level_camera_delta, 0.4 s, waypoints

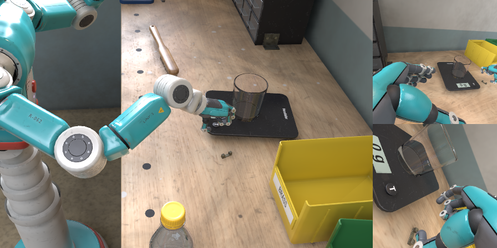R 101 552 606, 27 96 -2, 90 -24 37, 27, tips 10 6 74, 10 56 73, 4 29 49, -6 27 43, -14 26 39. L -77 391 901, 17 50 -85, -98 1 -19, 63, tips 10 8 81, 14 -69 82, 3 -70 83, -8 -70 80, -19 -69 68. Camera 612, 3 67 74, 100 -5 0

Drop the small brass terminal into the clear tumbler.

R510518467483487516498t500501499i500499500m500500500r500500500l500500500
